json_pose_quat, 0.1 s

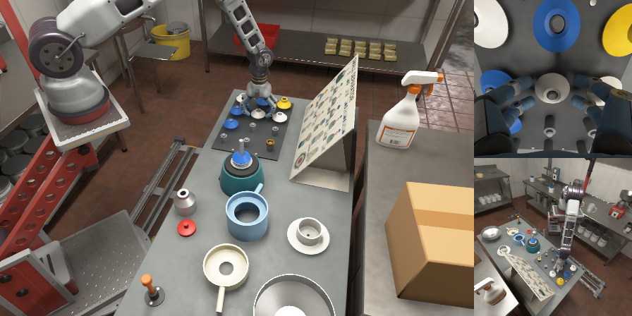R 794 -107 810, 0 0 -100, 71 -71 0, 59, tips 19 -37 139, 18 38 138, -18 37 138, -18 -38 138. Base. Camera 153 -955 1625, 37 60 -71, 83 -55 -3
{"arm": {"position": [0.794, -0.107, 0.810], "rotation": [0.002, 0.924, 0.381, 0.000], "gripper": 0.059, "thumb": [0.019, -0.037, 0.139], "index": [0.018, 0.038, 0.138], "middle": [-0.018, 0.037, 0.138], "ring": [-0.018, -0.038, 0.138]}, "base": [0.000, 0.000, 0.000]}

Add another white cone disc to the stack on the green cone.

{"arm": {"position": [0.794, -0.107, 0.800], "rotation": [0.002, 0.924, 0.381, 0.001], "gripper": 0.058, "middle": [-0.018, 0.038, 0.139], "ring": [-0.018, -0.038, 0.139]}}
